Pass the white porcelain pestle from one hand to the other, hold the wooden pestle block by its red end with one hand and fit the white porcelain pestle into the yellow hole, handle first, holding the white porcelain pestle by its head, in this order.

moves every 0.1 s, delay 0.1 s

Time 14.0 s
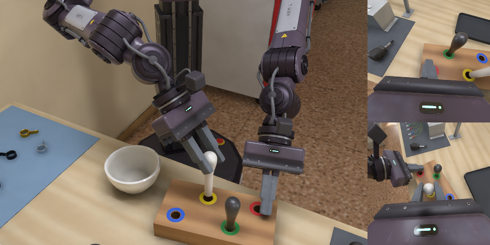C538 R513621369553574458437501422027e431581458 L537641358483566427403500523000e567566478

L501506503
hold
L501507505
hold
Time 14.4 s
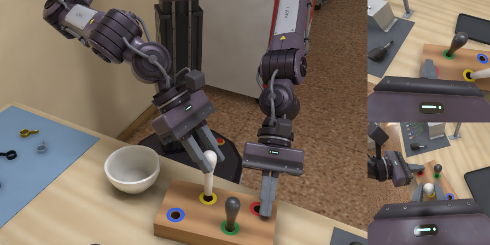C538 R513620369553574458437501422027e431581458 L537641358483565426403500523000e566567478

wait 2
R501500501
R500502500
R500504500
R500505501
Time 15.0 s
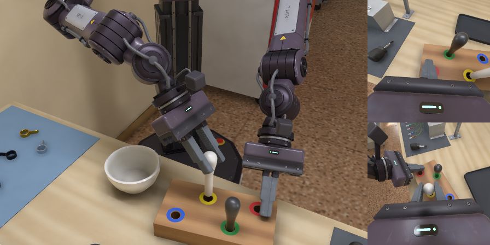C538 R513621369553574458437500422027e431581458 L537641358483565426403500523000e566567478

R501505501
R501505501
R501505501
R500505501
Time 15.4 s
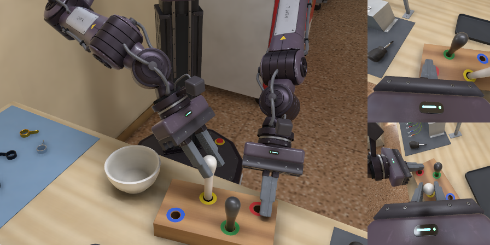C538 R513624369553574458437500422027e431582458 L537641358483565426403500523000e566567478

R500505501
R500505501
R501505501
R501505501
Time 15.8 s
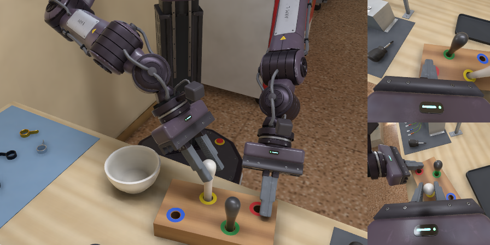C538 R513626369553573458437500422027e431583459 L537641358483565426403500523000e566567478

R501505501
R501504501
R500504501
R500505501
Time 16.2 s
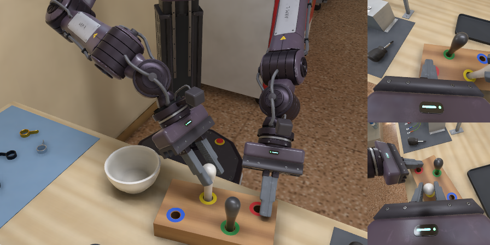C538 R513629369553574458437500422027e432584459 L537641358483565426403500523000e566567478

R500506501
R501505501
R501504501
hold
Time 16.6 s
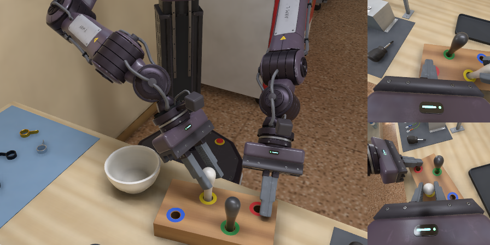C538 R513631369553573457437500422027e432585459 L537641358483565426403500523000e566567478

hold
R500502501500500500521
hold
hold
hold
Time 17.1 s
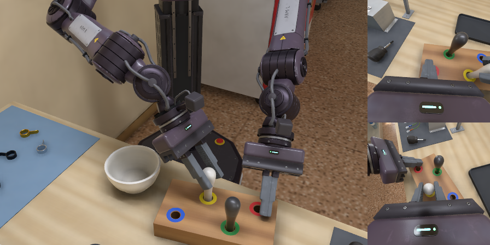C538 R513631369553573457437500422028e432585459 L537641358483565426403500523000e566567478

hold
hold
hold
R497493503 L501506505
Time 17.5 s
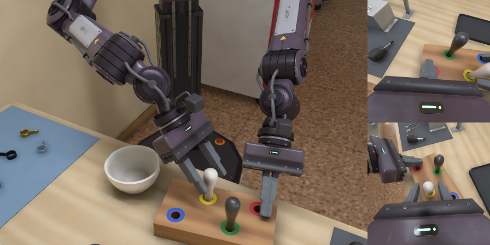C538 R513631369553573457437500422048e432585459 L537641358483565426403500523000e566567478

R494486506 L501504505
R489474511 L502495507
R483464515 L503484509
R483462516 L504468514
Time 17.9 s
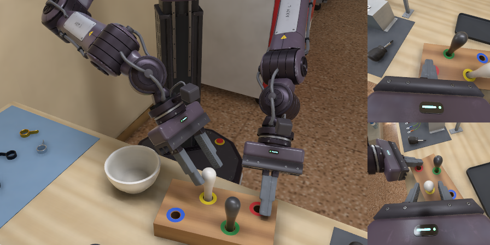C538 R508621373553573457437500422048e425583461 L537639359483566427403500523000e571563478

R487468514 L505459521
R493480509 L506462521e527471505
R498492504 L505471517e517477505
L503485509
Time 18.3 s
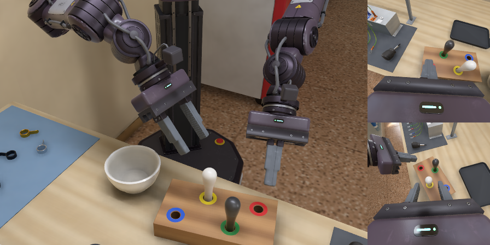C538 R504612377553573457437500422048e421581461 L539624367483566427403500523000e585550481

R500500501 L501495503
hold
hold
hold
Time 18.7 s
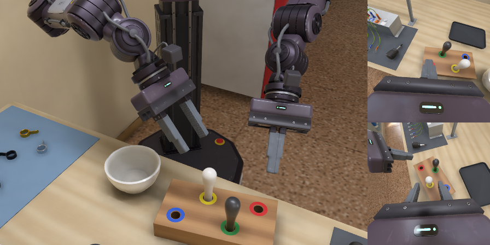C538 R504613376553573458437500422048e421581461 L539623367483566427403500523000e585549481

R500499502
R500499501 L501500501
L501500500
hold
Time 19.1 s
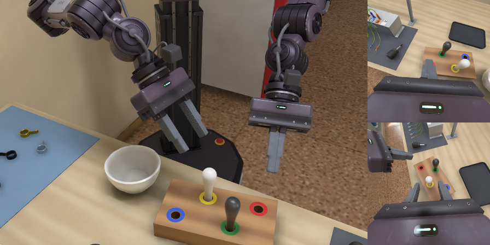C538 R503612376553573458437500422048e421581461 L539623367483566427403500523000e585549481

hold
hold
hold
hold
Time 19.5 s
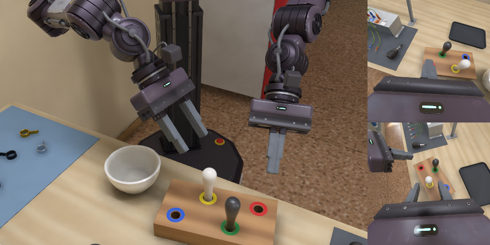C538 R504612376553573458437500422048e421581461 L539623367483566427403500523000e585549481

hold
hold
hold
hold
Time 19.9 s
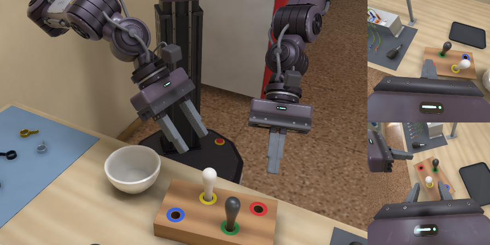C538 R504612376553573458437500422048e421581461 L539623367483566427403500523000e585549481

done
